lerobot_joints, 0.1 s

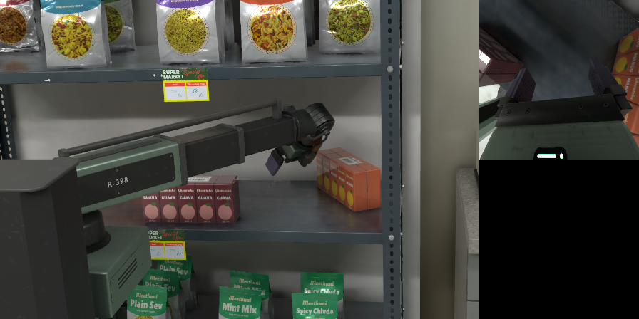R joints 38 144 144 43 -87 93, 674 -331 121, 45 51 -73, 75 -67 0, 94. Torso joints 686. Base. Camera -1289 -666 712, 94 22 -28, 21 -98 -6
{"j1.pos": 38.0, "j2.pos": 143.7, "j3.pos": 143.7, "j4.pos": 42.7, "j5.pos": -87.5, "j6.pos": 92.8, "grip.pos": 100, "t1.pos": 685.9, "forward.pos": 0.0, "left.pos": 0.0, "turn_left.pos": 0.0}

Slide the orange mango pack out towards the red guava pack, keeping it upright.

{"j1.pos": 39.2, "j2.pos": 160.1, "j3.pos": 160.0, "j4.pos": 50.6, "j5.pos": -84.7, "j6.pos": 94.1, "grip.pos": 100, "t1.pos": 685.9, "forward.pos": 0.0, "left.pos": 0.2, "turn_left.pos": 0.0}
